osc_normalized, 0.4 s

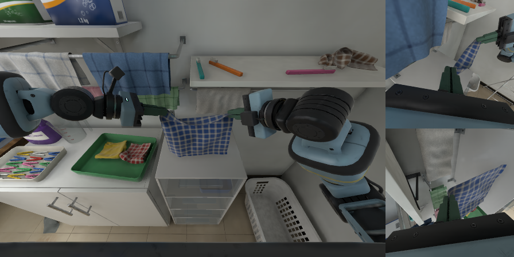R 482 -127 1154, 74 42 -53, -46 -27 -85, 2. L 491 97 1156, 42 -81 -41, -89 -46 0, 2. Base. Head 0 43. Camera 151 0 1398, 73 0 -68, 0 -100 0

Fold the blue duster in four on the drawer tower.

[0.000, 0.000, 0.000, 0.000, 0.000, 0.000, 1.00, 0.000, 0.000, 0.000, 0.000, 0.000, 0.000, 0.99, 0.000, 0.000, 0.000, 0.000, 0.000]
